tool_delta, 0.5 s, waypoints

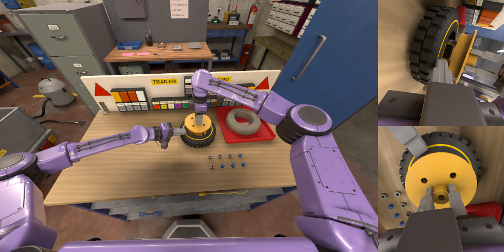R 47 450 449, 0 100 0, -9 0 100, 30. L -31 502 413, 85 36 39, 33 -93 15, 0. Base. Head -1 48. Camera 569, 0 74 67, 100 0 0

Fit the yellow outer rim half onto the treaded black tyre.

R499501524500500500471 L500495502502499500501 B500500500
